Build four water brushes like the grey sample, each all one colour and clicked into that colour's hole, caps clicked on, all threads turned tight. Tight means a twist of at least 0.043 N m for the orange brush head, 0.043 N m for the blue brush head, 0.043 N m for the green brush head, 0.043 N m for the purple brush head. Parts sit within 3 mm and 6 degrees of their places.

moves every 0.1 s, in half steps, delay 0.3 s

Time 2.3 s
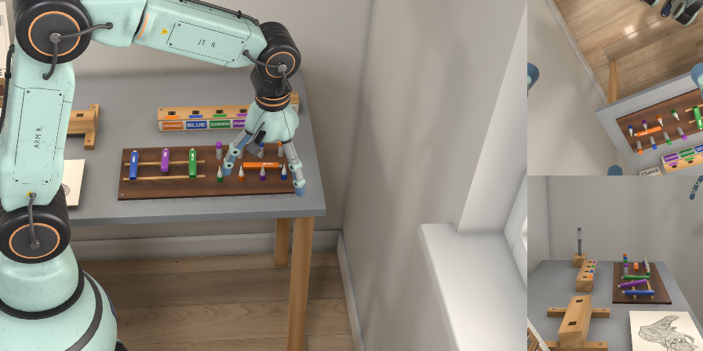C545 R507732494500600500436501577142t500418647i571541647m429541647e429641471

hold
B501499504
B503496516
B505493531
B508490545
B510488557
B512486566
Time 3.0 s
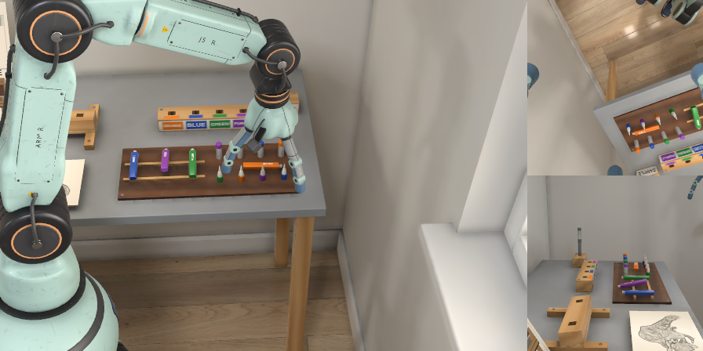C545 R507732497501600499434501575142t500418647i571541647m429541647e430641471

B513485570
B513484570
B512485567
B511487561
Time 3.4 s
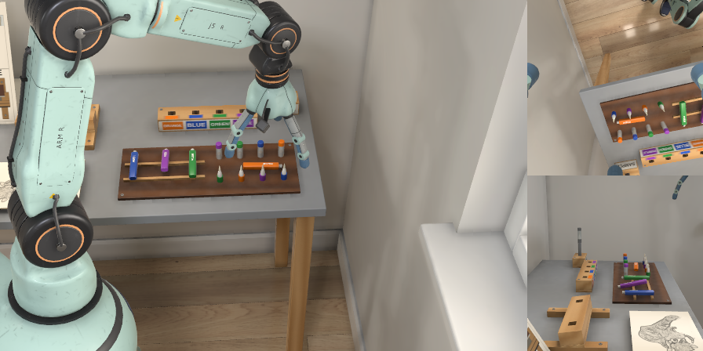C545 R507732512501600500422501562142t500418647i571541647m429541647e435641472

B509490550
B507492537
B504495522
hold
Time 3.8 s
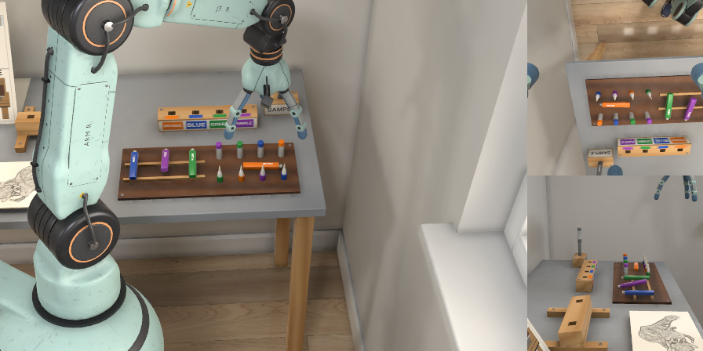C545 R504732528501600500411501546142t500418647i571541647m429541647e441641475

hold
R480510507498508502500t500502500i498499500m502499500 B500500500
R465520516498518504500t500512500i490494500m510494500
R458526521498526504500i490494500m510494500
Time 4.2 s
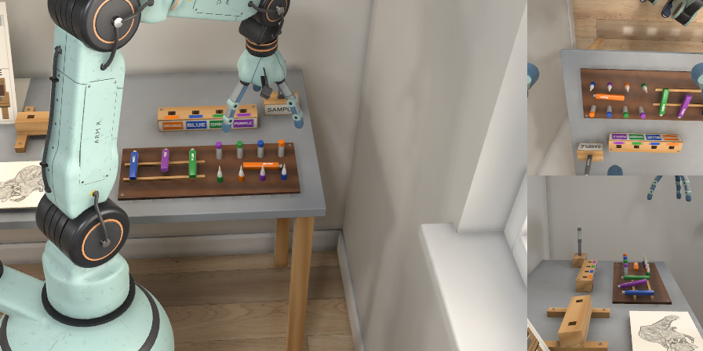C545 R502732533500600500409501541142t500418647i571541647m429541647e443641477

R454526521498532502500t500510499i491495499m509495499
R451526521496538502500t500507499i491495499m509495499
R453526521496542502500t500506500i490495500m510495500
R454526521498546502500t500506500i489494500m511494500
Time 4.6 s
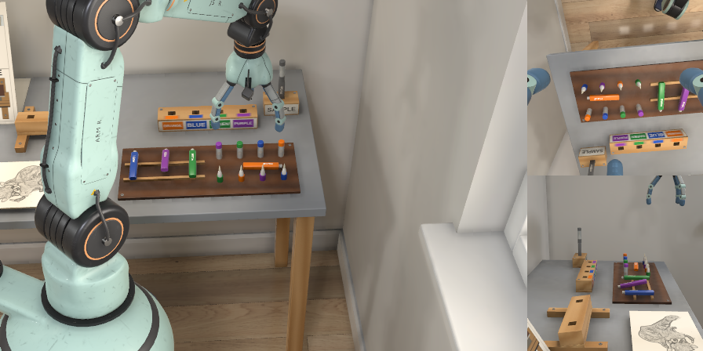C545 R495736536499600498416500554126t500429647i561535647m439535647e442641478

R454526521498548502500t500506500i489494500m511494500
R454526521498550502500t500507500i490494500m510494500
R455526519496554500500t500508500i490494500m510494500
R455526519496556500500t500508500i490494500m510494500
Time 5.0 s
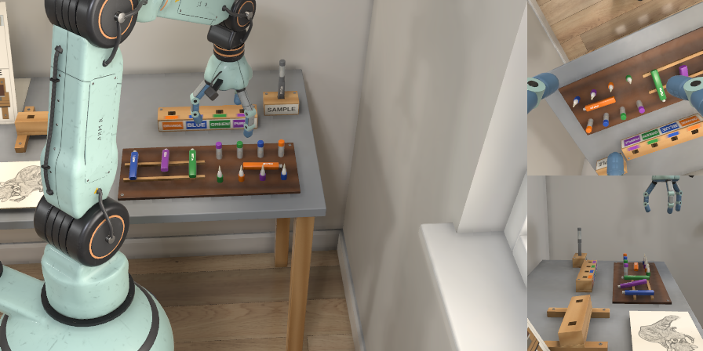C545 R484742541497600496438501578103t500437646i550529647m450529647e442641479

R454526521498558500500t500509500i490494500m510494500
R455526519498560500500t500509500i490494500m510494500
R455526519496560498500t500511500i490494500m510494500
R454524521496560498500t500512500i490494500m510494500
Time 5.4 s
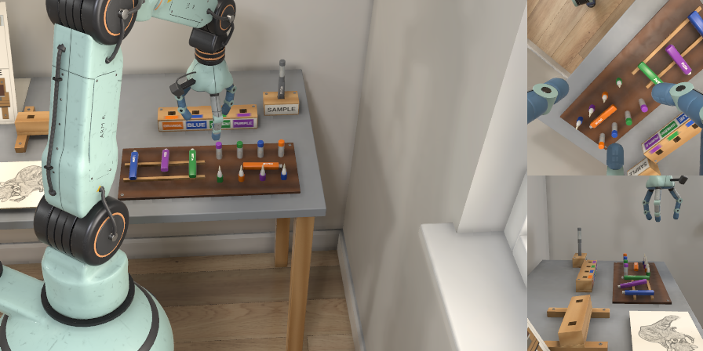C545 R474748545496600495475503597079t500446646i538522647m462522647e441642482

R454524521498560500500t500512500i496497500m504497500
R455526519498560500500t500512500i496497500m504497500
R455526519496560498500t500512500i497498500m503498500
R454526521496560498500t500502499i494497498m506497498
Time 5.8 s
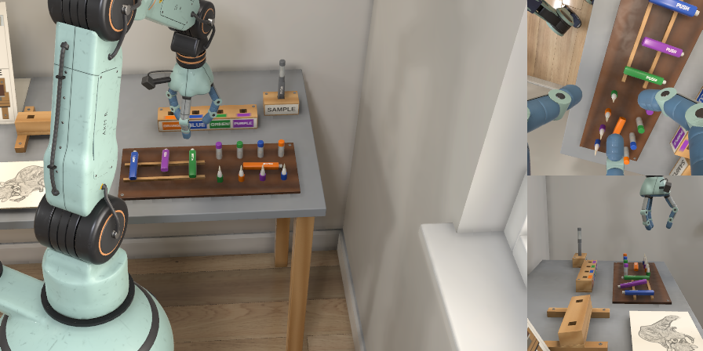C545 R464753550495600495520506598052t500460647i527515647m473516647e441643485

R454526521498558498500t500509497i484491494m516491494
R455526519498556498500t500503499i496498499m504498499
R455526519498554498500t500511497i491495496m509495496
R454526521498552500500t500499502i508505503m492505503
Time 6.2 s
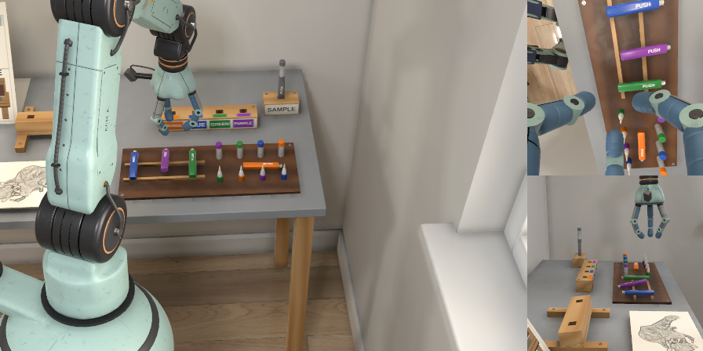C545 R454759554495600495561507579038t500470646i522513646m478513646e440645490

R454526521496550500500
R454526521496548498500
R455528519498544498500
R455530519498538500500
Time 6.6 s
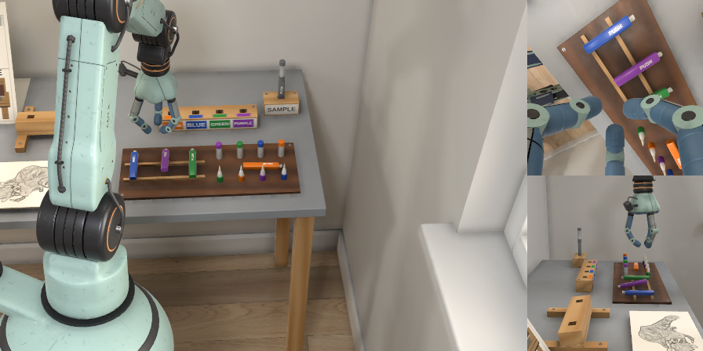C545 R444765559494600495587508548026t500477645i517510644m483510644e439647495

R457532519496534500500
R465536516496528500500
R473534512496520500500
R486522505
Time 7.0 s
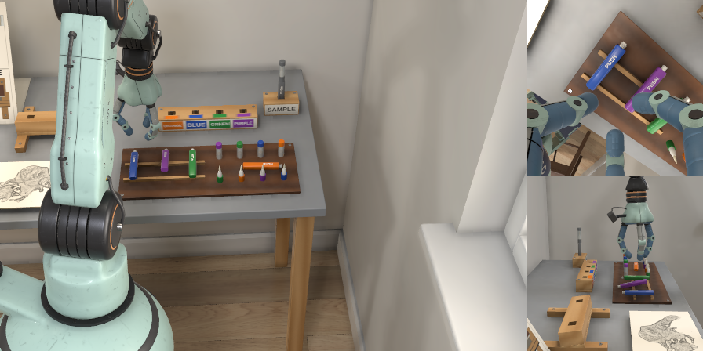C545 R434771563494600494598507519037t500474647i523513646m477513646e437650502

hold
hold
hold
R502514504
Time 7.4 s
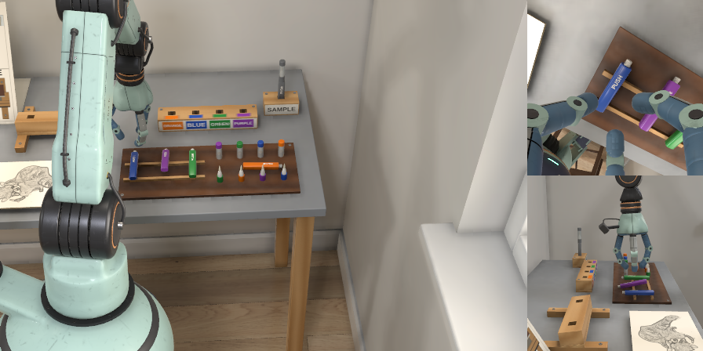C545 R429777565494599492600507507037t500474647i523513646m477513646e435654508

R502532506
R502548506
R501556508
R501558508
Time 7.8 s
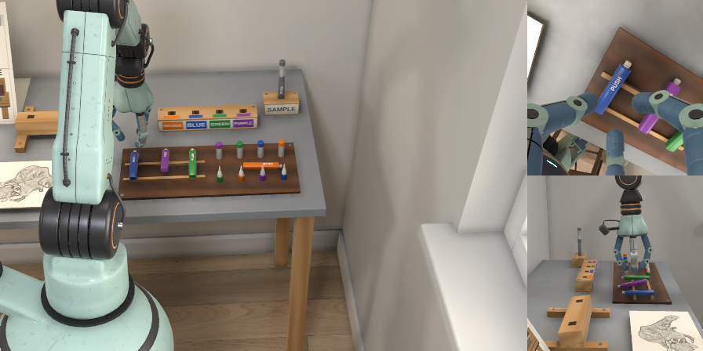C545 R429779565493599492600507507037t500474647i523513646m477513646e435654509

R502552506
R502542502
R500530498
R500516498
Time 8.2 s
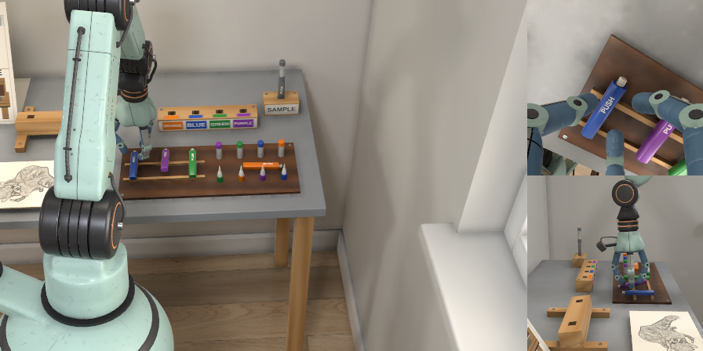C545 R430791567493599492600507507037t500474647i523513646m477513646e435661517

R500504500500498500500
hold
hold
Rt500505500i496498500m504498500
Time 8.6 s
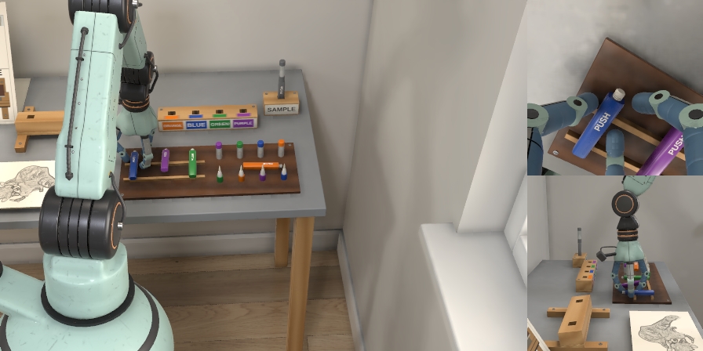C545 R430797567493599492599507507037t500474647i523513646m477513646e436664521

hold
Rt500505500
Rt500505500i496498500m504498500
Rt500505500i496498500m504498500
Rt500505500
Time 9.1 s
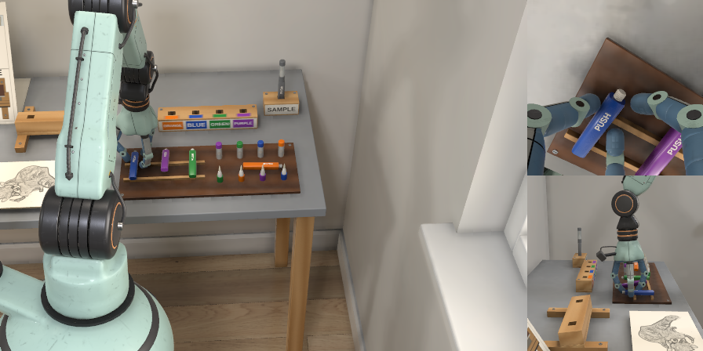C545 R430796567493599492599507508032t500477647i521512646m479512646e436664521

Rt500501500i499499500m500499500
Rt500504498i495496498m505497498
Rt500505497i495495497m506496497
Rt500506497i494495497m507496497
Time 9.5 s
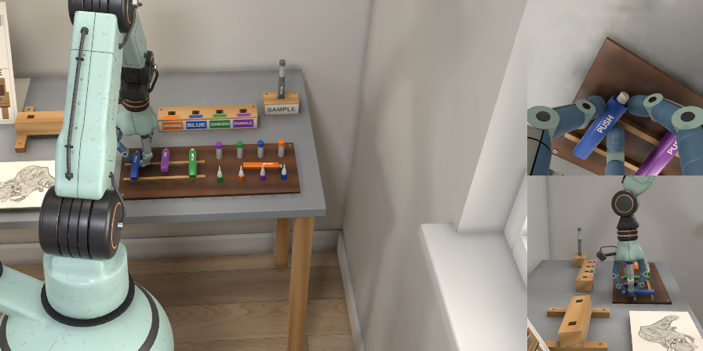C545 R430796567493599492599507508025t500481647i518511647m482511647e436664521

hold
hold
R504480506502500500500
R509460513506500498500
R521454519522500495500
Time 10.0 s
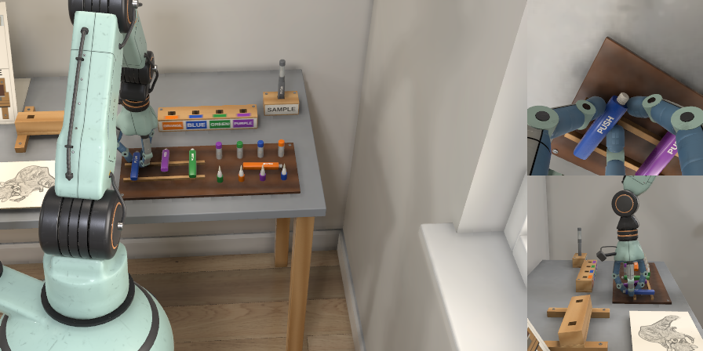C545 R430796567493599492599507508024t500481646i517511646m483511646e436664521

R530456528541498493500m501497499
R536462534551498489500
R538472535553496490500
R526482526543496493500
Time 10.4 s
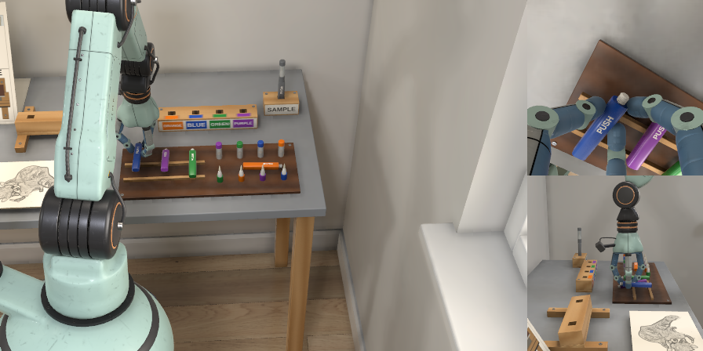C545 R432790570495600500600505508022t500481647i517511646m486510645e436660516

R515490515526498498500i496494497
R511492513518500499500
R517494511516500497500
R517494509516500497500
